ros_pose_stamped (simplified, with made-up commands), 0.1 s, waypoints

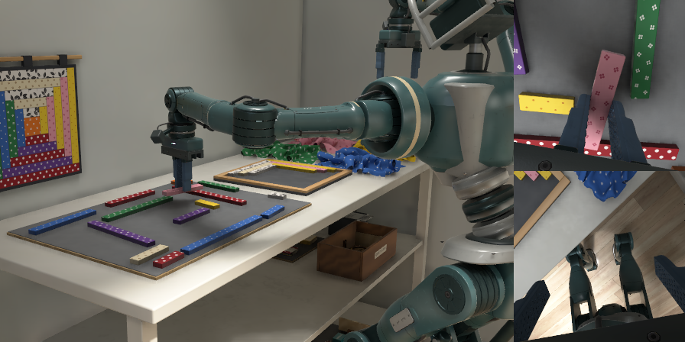R 349 -47 312, 0 0 -100, 0 -100 0, 110. L 364 586 55, 0 -1 -100, 96 28 0, 21. Base. Camera -986 1066 419, 87 -44 -22, -45 -89 1
right_pose: {position: {x: 0.3494, y: -0.0467, z: 0.3118}, orientation: {x: -1.000, y: 0.000, z: 0.000, w: 0.000}}
right_gripper: {position: 0.1100}
left_pose: {position: {x: 0.3639, y: 0.5857, z: 0.0551}, orientation: {x: 0.598, y: 0.801, z: -0.003, w: 0.001}}
left_gripper: {position: 0.0208}
base: {forward: 0.0000, left: 0.0000, turn_left: 0.000}

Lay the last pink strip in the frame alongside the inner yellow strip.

right_pose: {position: {x: 0.3494, y: -0.0469, z: 0.3118}, orientation: {x: -1.000, y: 0.000, z: 0.000, w: 0.000}}
left_pose: {position: {x: 0.3938, y: 0.4997, z: 0.0725}, orientation: {x: 0.703, y: 0.712, z: -0.002, w: 0.000}}
left_gripper: {position: 0.0168}
base: {forward: 0.0004, left: -0.0006, turn_left: 0.001}
